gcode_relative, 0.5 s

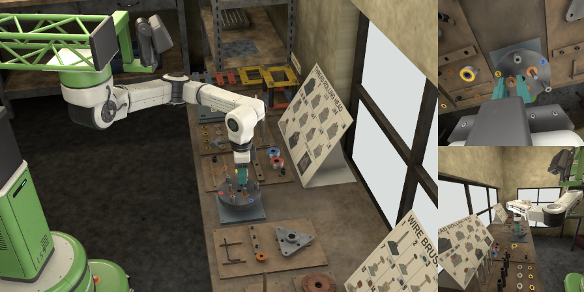R 739 119 910, 0 0 -100, 20 -98 0, 25. Base. Camera 944 -1156 1962, -17 80 -58, 98 18 -5

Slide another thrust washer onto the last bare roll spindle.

G91 G1 X0.2 Y-0.7 Z-13.3 A0.0 B0.0 C0.0 S0.1
